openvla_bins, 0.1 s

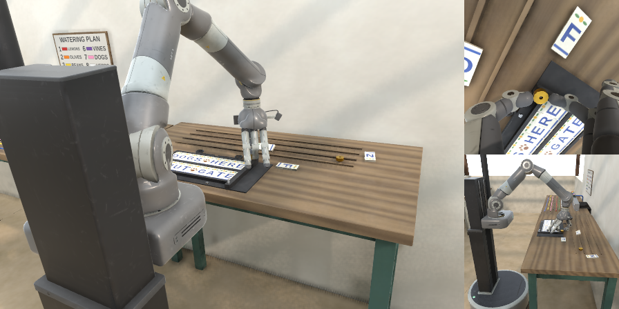R 79 7 1258, 7 96 26, 3 26 -96, 27, tips 0 -27 158, 30 116 165, 0 23 160, -30 115 166. Base. Camera 1382, -6 -92 -38

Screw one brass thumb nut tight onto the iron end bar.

128 128 128 125 87 111 44 128 128 128 128 129 127 128 128 128 128 129 127 128 128 128
